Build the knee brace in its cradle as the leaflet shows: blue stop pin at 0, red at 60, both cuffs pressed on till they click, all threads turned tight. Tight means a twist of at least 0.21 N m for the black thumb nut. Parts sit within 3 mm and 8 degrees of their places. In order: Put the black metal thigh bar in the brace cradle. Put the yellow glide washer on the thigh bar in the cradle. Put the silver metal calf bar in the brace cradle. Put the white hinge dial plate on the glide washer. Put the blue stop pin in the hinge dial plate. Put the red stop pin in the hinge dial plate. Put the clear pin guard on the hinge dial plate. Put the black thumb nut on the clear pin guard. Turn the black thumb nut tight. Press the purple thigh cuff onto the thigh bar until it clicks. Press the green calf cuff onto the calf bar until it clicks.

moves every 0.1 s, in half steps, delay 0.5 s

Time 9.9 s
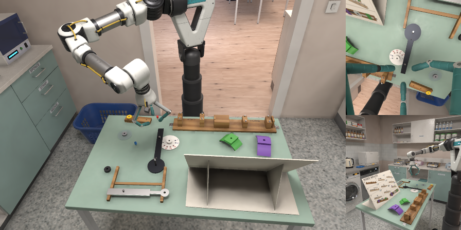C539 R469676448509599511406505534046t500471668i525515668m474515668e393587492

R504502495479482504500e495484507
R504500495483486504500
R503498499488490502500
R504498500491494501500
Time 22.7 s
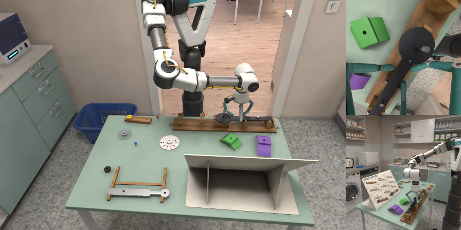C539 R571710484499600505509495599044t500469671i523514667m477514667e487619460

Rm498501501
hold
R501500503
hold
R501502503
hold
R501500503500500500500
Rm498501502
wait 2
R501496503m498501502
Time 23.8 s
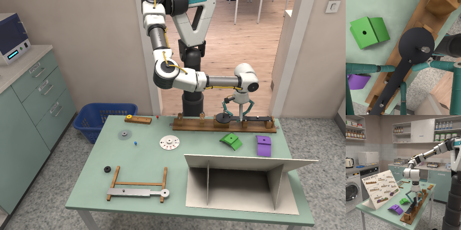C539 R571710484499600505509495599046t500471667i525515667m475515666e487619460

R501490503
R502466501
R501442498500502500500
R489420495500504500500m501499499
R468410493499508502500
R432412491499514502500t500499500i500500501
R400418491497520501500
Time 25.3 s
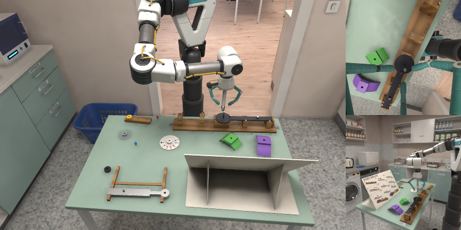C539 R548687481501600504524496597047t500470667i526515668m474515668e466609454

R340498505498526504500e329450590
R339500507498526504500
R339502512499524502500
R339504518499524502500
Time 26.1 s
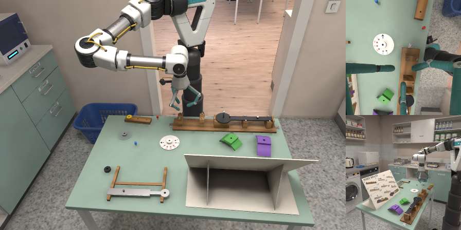C539 R497684480500600502553498585047t500470667i526515668m474515668e413596471

R349522550497522501500
R352528556497522501500e452410658
R355538559497522501500
R362550562497522501500
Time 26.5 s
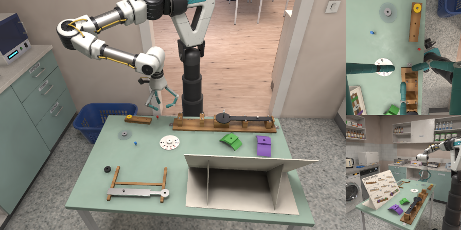C539 R474685483500600502561498579047t500470667i526515668m474515668e391586494

R378570564500520500500
R398586558499518502500
R433590546500514500500
R464584530
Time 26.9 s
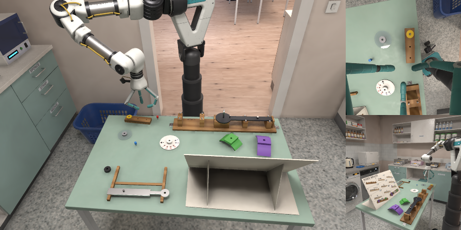C539 R447690491500600501572499570047t500470667i526515668m474515668e380571519

R488558519500506500500
hold
hold
R503500503499500502500
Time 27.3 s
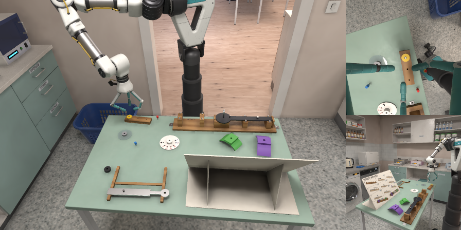C539 R428701501500600500579500561047t500470667i526515668m474515668e378562533

hold
hold
hold
hold
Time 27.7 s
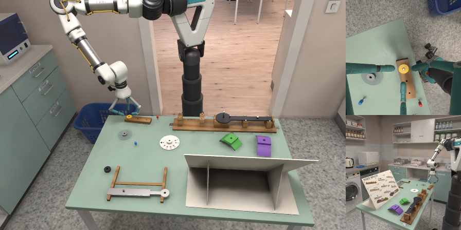C539 R425710504500600500581500559047t500470667i526515668m474515668e378566529

hold
hold
hold
R504498500
hold
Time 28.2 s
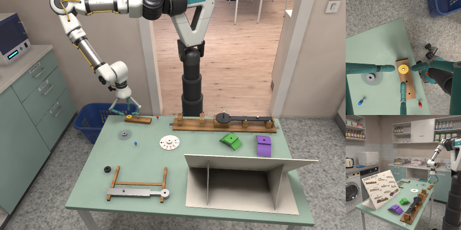C539 R425710504500600500581500559047t500470667i526515668m474515668e378566529

hold
hold
R504516502
R504534502
R504544502
R502540501
R503526503
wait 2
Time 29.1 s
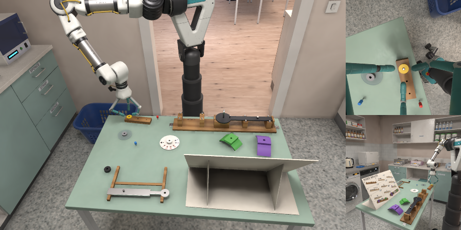C539 R425711504500600500581500559047t500470667i526515668m474515668e378566528

R501500503t500503500i497499500m502499500
Rt500505500i496497500m504498500
Ri496497500m504498500
Rt500504500i496497500m504498500
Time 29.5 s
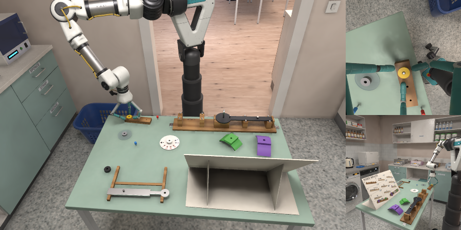C539 R425717504500600500581500559047t500470667i526515668m474515668e379571523

Rt500504500i495498500m504497500
Rt500504500i495498500m504497500
Rt500504500i496498500m504498500
Rt500504500i496497500m504498500
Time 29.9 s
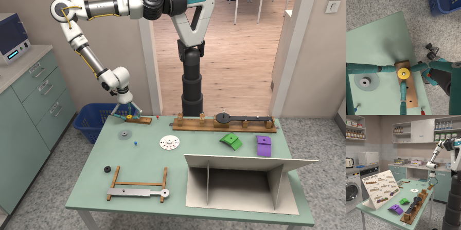C539 R425718504500600500581500559040t500474667i522513668m477513667e379571522

Rt500500501i500499500m504498500
Rt500501500i498499499m502499499
Rt500504497i495497496m504498497
Ri494497497
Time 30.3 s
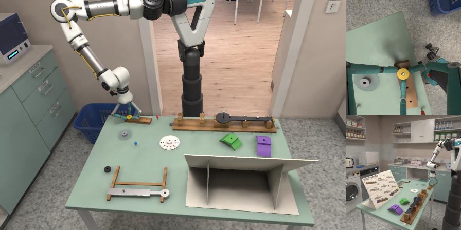C539 R425718504500600500581500559030t500478667i518510668m481511667e379571522

Rt500503498i496498498m503498498
hold
hold
R504480500
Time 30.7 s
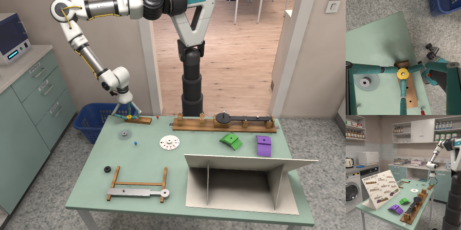C539 R425718504500600500581500559026t500479668i517509668m484509668e379571522

R510462496500498500500
R534446481500494500500
R563440468500490500500
R595444453500484500500
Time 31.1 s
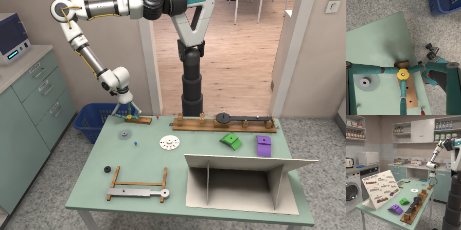C539 R425718504500600500581500559025t500480666i516509667m483510667e379571522

R616448444500480500500
R628456440500476500500
R637460442500476500500
R643464447500476500500
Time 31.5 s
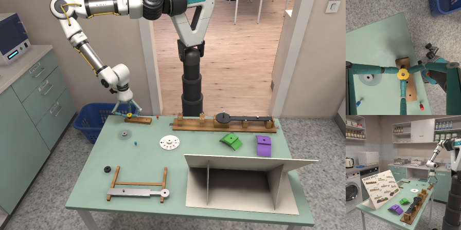C539 R427712502500600500580500560025t500480666i516509667m483509667e378569525

R645468452500474500500
R647472459500474500500e570562377
R648474466500474500500
R650474473498474499500
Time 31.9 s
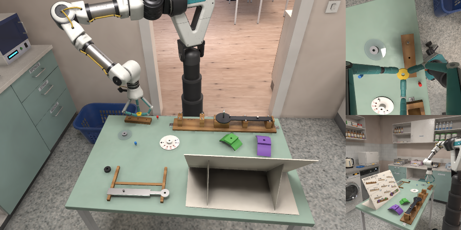C539 R442705494500600500574500567025t500480666i516509667m483509667e380574517

R651474480500472500500
R652474487498472499500
R654476494500470500500e628542395
R654476499498470499500e637536403
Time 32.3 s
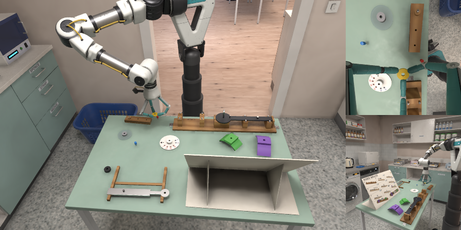C539 R467700485500600500563500578025t500480666i516509667m483509667e388585499

R654478503500470500500e644532412
R655478508498468499500e648528425
R654478514500468500500e654524436
R654480516498468499500
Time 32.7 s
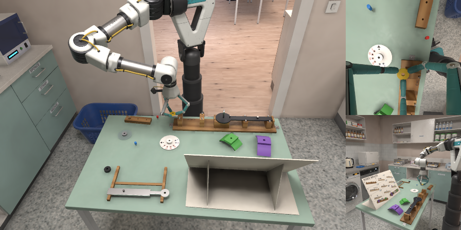C539 R491696481500600500550500586025t500480666i516509667m483509667e405594478

R653482518501468498500
R650486519499470497500
R644494518501472498500
R617510516498478499500
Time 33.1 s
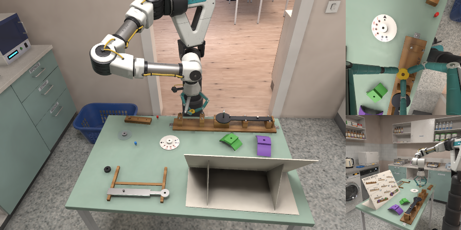C539 R512694480500600500537500593025t500480666i516509667m483509667e429600462

R583524513498484499500
R546524508
hold
hold
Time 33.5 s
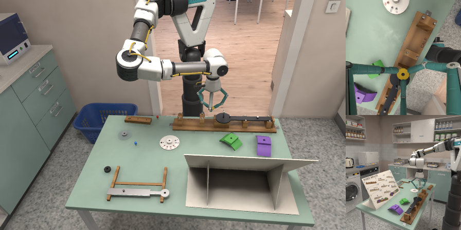C539 R539691482500600500518500598025t500480666i516509667m483509667e454604454

R503500503
hold
hold
hold
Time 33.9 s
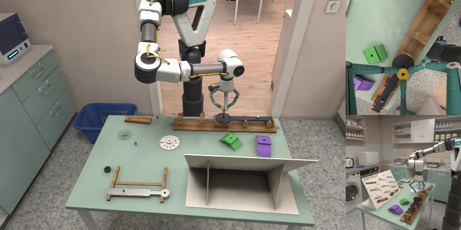C539 R553694484500600500510500600025t500480666i516509667m483509667e470607454

hold
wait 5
R498504504502500501500
R498510504e498498499
R498516504e497502501
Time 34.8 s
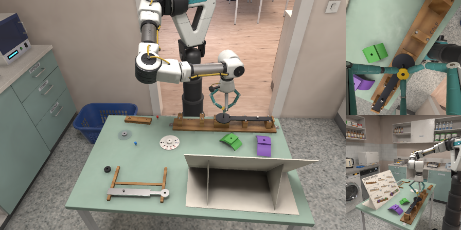C539 R553694484500600500510500600025t500480666i516509667m483509667e471608454

R500514504
R500510504
hold
hold
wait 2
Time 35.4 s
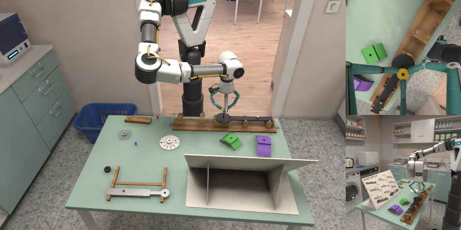C539 R553696484500600500510500600025t500480666i516509667m483509667e471608454

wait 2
R501514503
R501530503
R501546503
R501548503
R501544503
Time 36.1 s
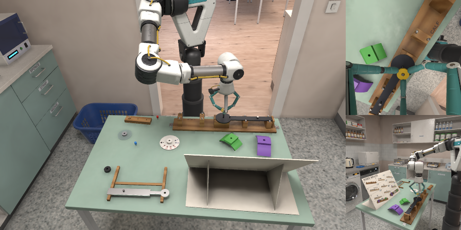C539 R553697484500600501510499600025t500480666i516509667m483509667e471608454

R501536503
hold
hold
R501502503
